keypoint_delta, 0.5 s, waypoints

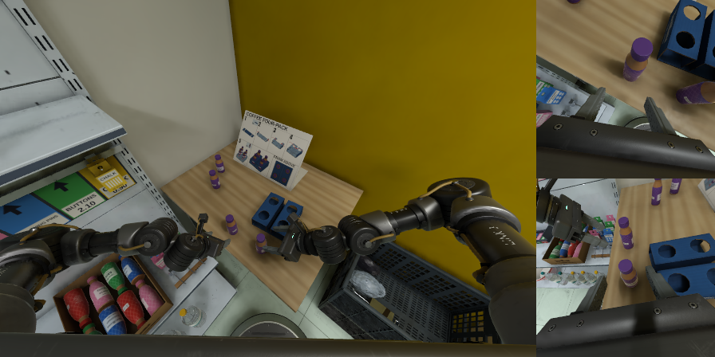R 13 586 269, -70 62 36, 45 0 89, 68. L -188 650 299, 18 81 55, 93 4 -36, 68. Base. Head 1 47. Camera 731, 0 73 68, 100 0 0

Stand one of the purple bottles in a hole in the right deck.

R457543521499498499499499499 L500500500500500500500500500 B500500500
